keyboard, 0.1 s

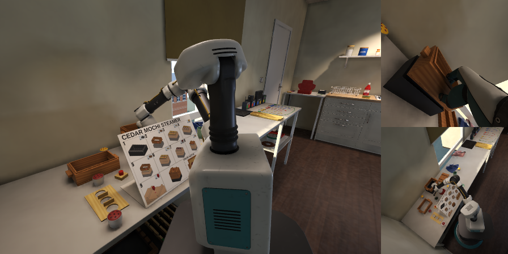R -286 407 1012, 0 81 58, -65 -44 62, 7, tips 15 36 124, 23 57 125, 8 59 126, -10 43 56, -22 41 51. Base. Camera 1399, 0 34 94, 100 -1 0

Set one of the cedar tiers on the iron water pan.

> f4 w1 i1 x7
